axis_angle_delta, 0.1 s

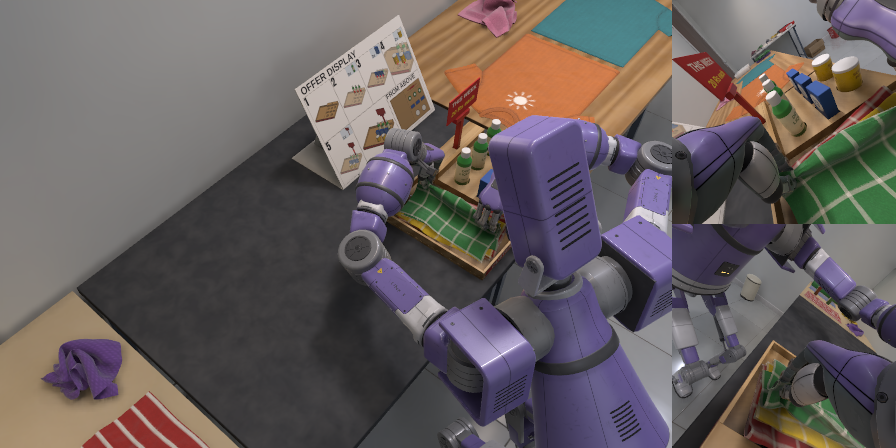R 415 -146 60, 0 0 -100, -33 94 0, 0, tips 13 53 121, 22 63 127, 4 65 126, -12 64 122. L 605 -85 66, 0 0 -100, -33 94 0, 0, tips 16 -30 123, 20 -44 123, 4 -42 123, -12 -47 121. Base. Camera -276 647 1256, 57 -30 -77, -49 -87 -3

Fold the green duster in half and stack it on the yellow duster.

right position: 0.0 0.0 0.1; rotation: 0.95 -0.31 -0.02 0.5; thumb: 0.4 1.3 -0.7; index: -0.1 -1.0 -0.3; middle: 0.0 -0.1 0.0; ring: 0.0 0.0 0.0
left position: 0.0 0.0 0.1; thumb: 0.1 -1.7 -0.5; index: 0.0 1.1 -0.5; middle: 0.1 0.2 -0.1; ring: 0.0 0.0 0.0
base: 0.0 0.0 0.0
